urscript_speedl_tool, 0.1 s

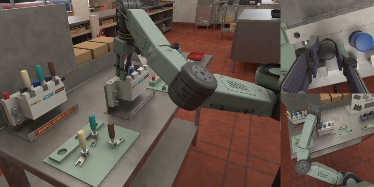R -79 307 771, -16 98 14, 68 1 73, 26. Base. Camera 481, -2 47 88, 100 3 0

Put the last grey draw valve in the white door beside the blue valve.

speedl(in_tool([-0.002, 0.000, 0.006, 0.00, 0.00, 0.00]), a=5)
rq_move(165)
set_base([0.000, 0.000, 0.00])
